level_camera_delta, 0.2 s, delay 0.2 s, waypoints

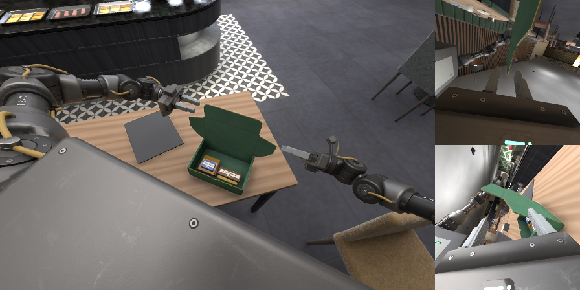R 250 526 309, -92 0 39, 22 82 53, 85. L -86 457 453, 92 5 -39, 39 1 92, 30. Base. Head 26 58. Camera 748, 0 85 53, 100 0 0

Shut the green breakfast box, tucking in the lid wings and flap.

R500501500499500500500 L504493503498500495500 B500500499
